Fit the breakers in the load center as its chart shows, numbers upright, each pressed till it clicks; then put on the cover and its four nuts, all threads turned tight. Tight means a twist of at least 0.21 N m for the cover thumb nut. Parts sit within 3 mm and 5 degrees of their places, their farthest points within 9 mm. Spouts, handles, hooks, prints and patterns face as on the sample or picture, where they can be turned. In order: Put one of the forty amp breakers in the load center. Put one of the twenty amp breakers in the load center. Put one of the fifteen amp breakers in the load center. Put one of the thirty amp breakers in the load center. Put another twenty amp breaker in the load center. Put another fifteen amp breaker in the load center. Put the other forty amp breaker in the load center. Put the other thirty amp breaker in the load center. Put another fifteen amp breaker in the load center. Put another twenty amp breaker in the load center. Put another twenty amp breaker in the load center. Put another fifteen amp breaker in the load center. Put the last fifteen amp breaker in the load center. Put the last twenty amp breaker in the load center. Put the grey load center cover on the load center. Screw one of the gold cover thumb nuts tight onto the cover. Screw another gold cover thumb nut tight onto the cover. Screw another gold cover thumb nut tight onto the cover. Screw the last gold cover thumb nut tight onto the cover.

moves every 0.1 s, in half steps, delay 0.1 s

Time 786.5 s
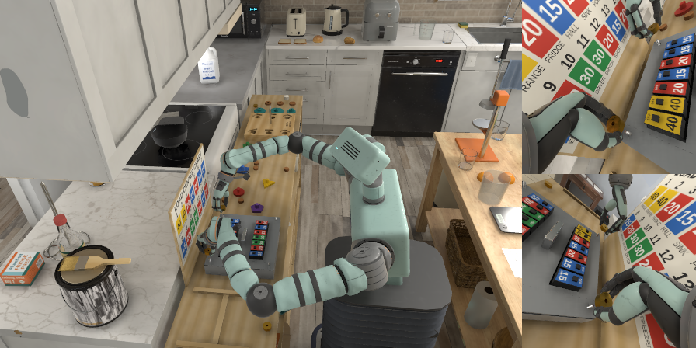C536 R445764563500600499439500420021t513522604i521555605m505556605e526717608 L437765502500600500580500440020t512476604i519441608m505446605e489728422

Li499508499
Li499510498
Li500509498
R502498499 L502498499t500487496i500507498m500509496
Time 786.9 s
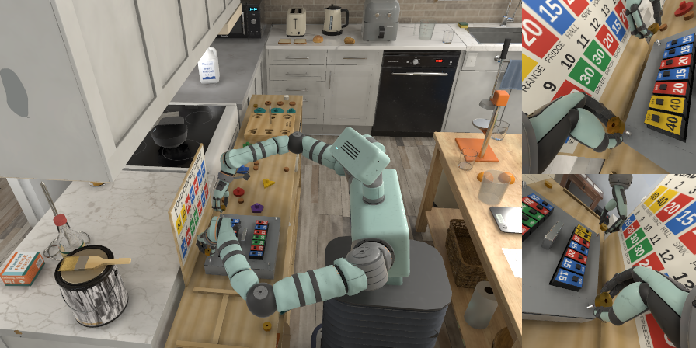C536 R445764563500600499439500420021t513522604i521555605m505556605e526717608 L437765502500600500580500440020t511478604i518444608m505448605e489728422

R501506497501500502500 L500506496t501486496
R501516494 L500514493i499505499m500508497
R502518496 L501518494
R502514499 L501516497
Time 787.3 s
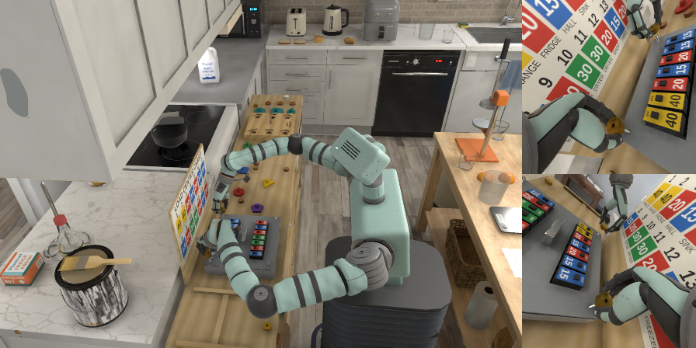C536 R444767562500600500439500420021t513522604i521555605m505556605e525719608 L436767501500600500580500440020t511478604i519444608m505448605e489729421

R502512499 L502512499
R503510498 L503510498
R503508498 L503508498
R502508499 L503510498
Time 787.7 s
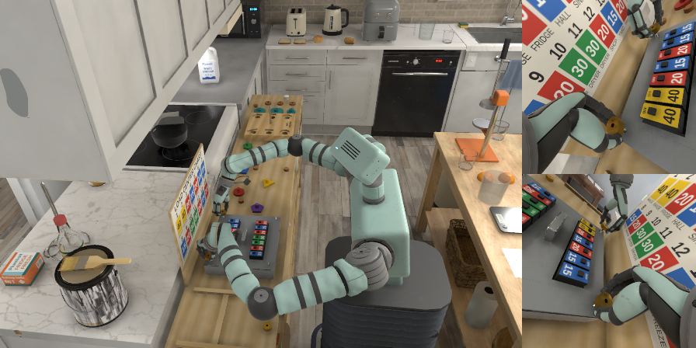C536 R444770562500600500439500420021t513522604i521555605m505556605e525721608 L436770501500600500580500440020t511478604i518444608m505448605e489731421

R502508499 L502514499
R502506499500504500500 L502512499500504500500
R502500499500518500500 L502502499500520500500
R502498499500536500500t502517495i498491497m500494497 L502498499500536500500
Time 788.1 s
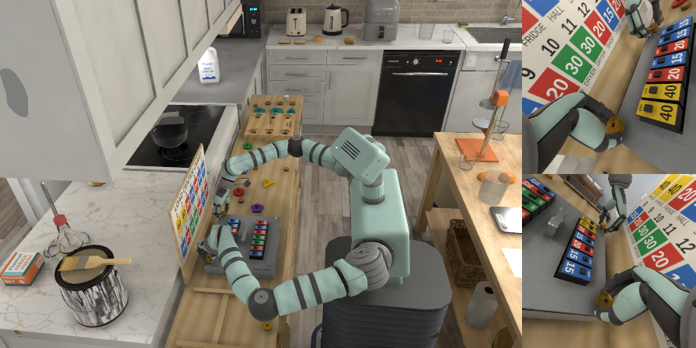C536 R444772562500600500437499422021t513521604i520555605m505555605e525722608 L436773502500600500578500437019t512478604i518443608m505448605e490733421

R502500499502554499500t502518495i498490497m500493497 L502498499500554500500
R502498499502566499500 L502498499500564500500
R502498499499558503500 L502498499500558500500
R500498500499546503500 L502496499500546500500
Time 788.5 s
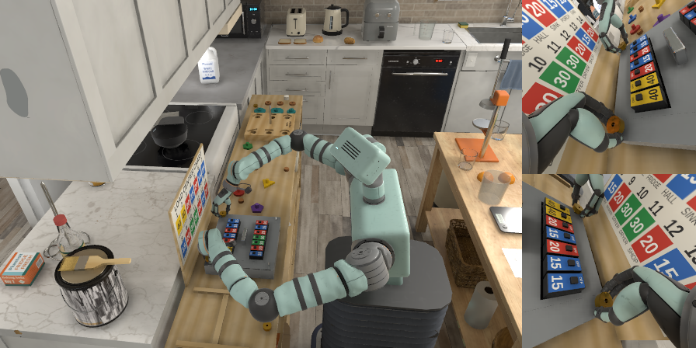C536 R444773562500600500411500455021t513521604i520555605m505555605e527715610 L436773502500600500546500411019t512477604i518443608m505448605e490734422

R500498500500526500500 L502496499500526500500
R502498499500508500500
L502498499500502500500
hold
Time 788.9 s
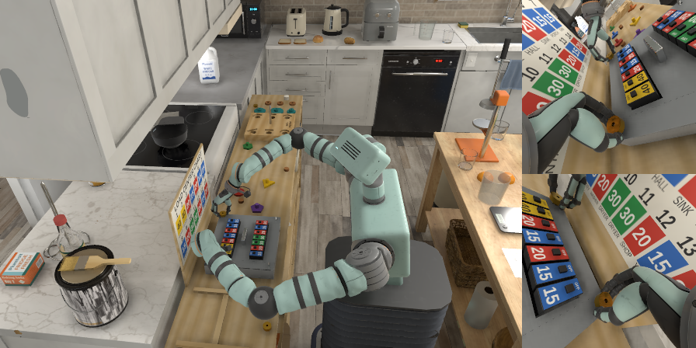C536 R444773562499600500405499469021t513521604i520555605m505555605e527713610 L436773502500600500531500405019t513477604i518443608m505448605e490735424

hold
Rt502514496i498493498m500495498 L506498501t499490497i500505499m500506497
R504498500t500505499i499498499m500498499 L508498502t500497499i500502500m500502499
Rt500499500i500501500m500501500 Lt501500500i500499500m500499500
R501498497m500501500 L506496501t501501500i499498500m500499500
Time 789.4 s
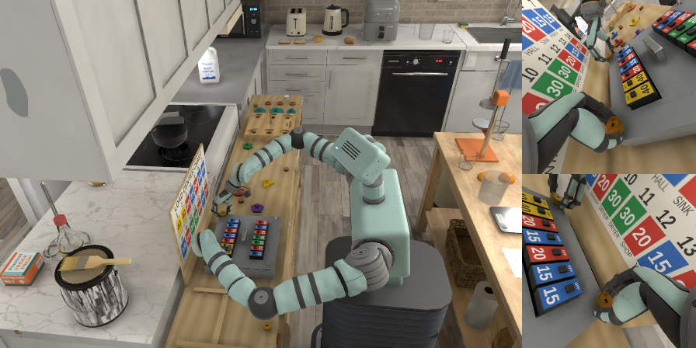C536 R444773562499600500405500469021t513521604i520555605m505555605e527713610 L436773502500600500530500405020t512478604i518443608m505447605e490735424

R493498485t500498500i500502500m500502500 L493496511t501501500i499498500m500498500
R483498473i500502500 L481498522t501502500i499497500m500498500
R477498472 L476498522t500501499i499496499m500496500
R486498478t502505499e480498480 L479498516
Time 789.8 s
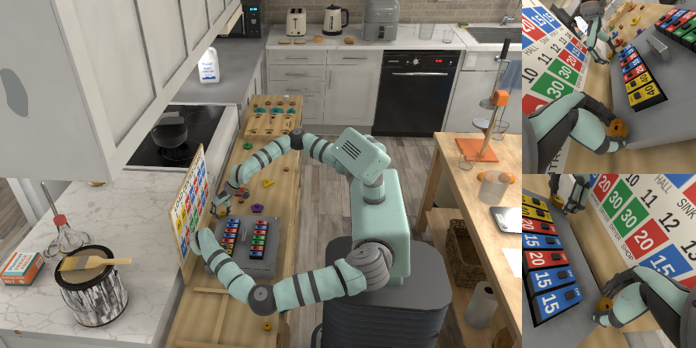C536 R443773560500600500405500469031t512513605i520557605m505557605e525714608 L434773504500600500530500405031t513486604i517440608m505445605e489735428

R525498494t501508499 L495498477t501494499
R561496511t500508499 L512496440t501493499
R543494520t499504500m500501500 L528494461t501496500i501499499m500499500
R505494527t499501500i500501500 L538494500t500498501i502499499
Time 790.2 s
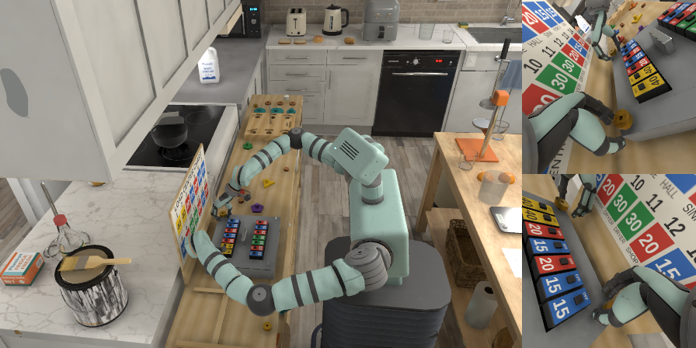C536 R447773559499600500405499470026t514519604i520558605m505558605e527712610 L432773499500600500530500405031t512483603i517437607m505442605e489735425

R490498540t499499500 L540498515t500499501i501501499
R495498548m499493498 L545498512t500499501i502507499
R512496545m499493498 L548498498i502507499
R517494532i499493499m500498499 L537496488m501509499
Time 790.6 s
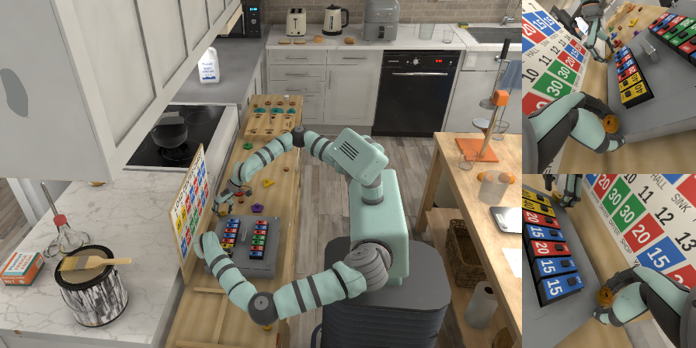C536 R446773566500600500405500469030t513519604i521565606m506560605e530712612 L439773500499600501531501405034t513481604i518436606m504433606e491736420

R488496496i499490499m500500501 L502496515i501500500m501511498
R453496463i499490499m500501501 L468498544i500499500m500511498
R463498457i500494499 L460500530m500505499
R495500465i500498500m500501500 L468500501i500501500m500499500
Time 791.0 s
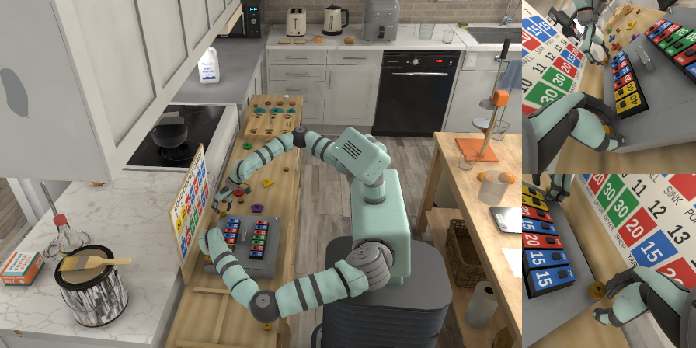C536 R443772566499600500405499470026t513519604i520557605m505558605e527713610 L441772505500600500530500405028t513481604i520439606m505443605e490736424

R508496467i500502500 L472496494
R500496467t505505500i500504501 L473498498t492495499m500497500
R488496470t506507500 L471500506t490491499
R487498475t506510500 L475500509t490486498
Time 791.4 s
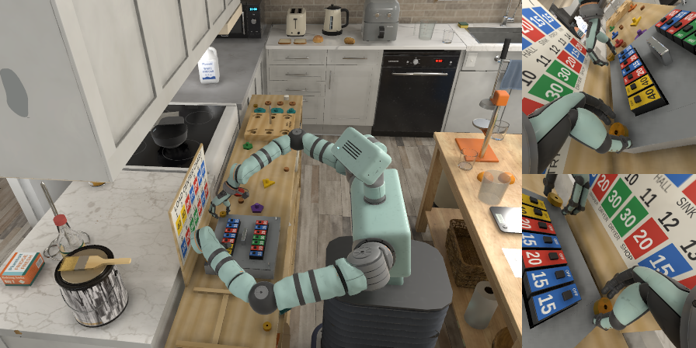C536 R443773561499600500405500469032t509513604i520556605m505559605e525713607 L436772505500600500530500405036t520489605i520439606m505442605e489735429

R524498492t503512499e511488510 L492498476t495485498
R564496512t500511499 L513496442t499488498
R546492521t498502500 L530492462t502499500
R505492527t497498500 L538494500t503504501i500501500m500500501
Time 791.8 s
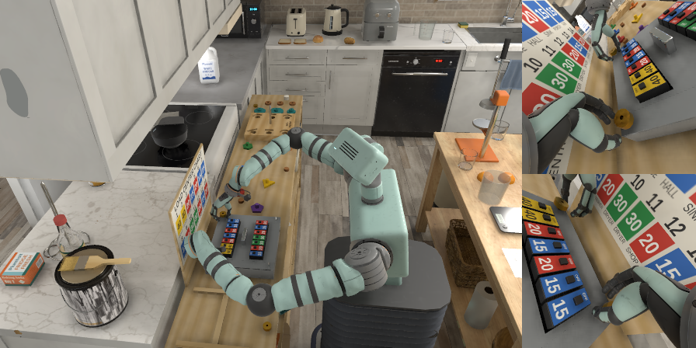C536 R447773559499600500405500470024t516522604i520559605m505559605e527711610 L432773500500600500530500405024t509476603i520439606m505441605e489735425

R490498540t498496500m499495499 L542498514t503505501e501498490
R494498546m499493498 L547498511i501509499
R511496543m499493498 L547498496i501509499m501504499
R516496530i499493499m500498499 L535496488m501509498
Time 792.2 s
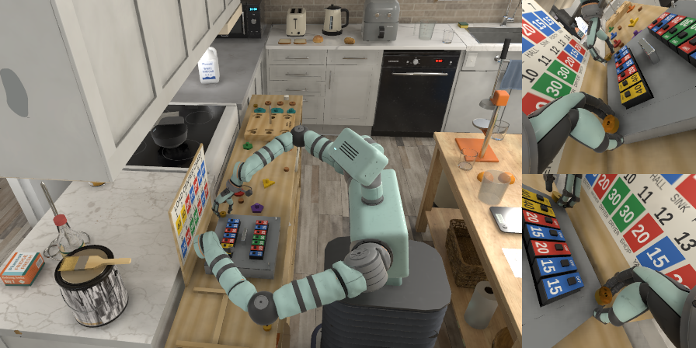C536 R446773566499600500405499469030t513520604i521565606m505560605e530711612 L440773501499600500531501405032t512480604i520438606m505433607e490735420

R486496497i499490498 L501496513i500500499m500511497
R454496465i500490498m500501501 L469498545i500498500m499510497
R466498458m500501501 L461500532
R495498465i500499500 L466500502m500499500
